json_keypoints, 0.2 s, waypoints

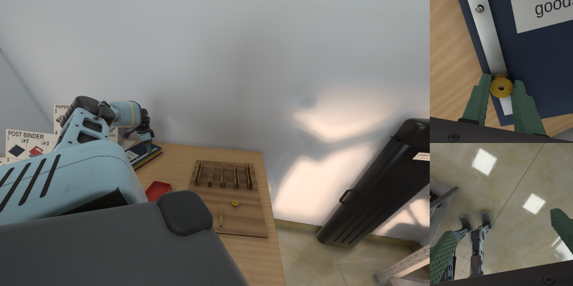R 471 -373 308, 0 0 -100, 0 -100 0, 110. L 226 835 59, 1 0 -100, 5 100 0, 25. Base. Head 56 33. Camera 163 74 535, 47 70 -54, 83 -56 0
{"right": {"points": [471.3, -372.6, 427.6, 471.4, -307.6, 307.6, 471.3, -437.6, 307.6]}, "left": {"points": [225.4, 835.6, 179.4, 227.0, 857.7, 59.4, 225.0, 812.8, 59.5]}, "base": [0.0, 0.0, 0.000], "head": [0.977, 0.571]}

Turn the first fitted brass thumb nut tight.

{"right": {"points": [470.9, -372.3, 427.8, 470.9, -307.4, 307.8, 470.9, -437.4, 307.8]}, "left": {"points": [225.0, 835.8, 179.4, 230.5, 845.1, 59.5, 220.9, 827.6, 59.3]}, "base": [-0.2, 0.1, 0.000]}
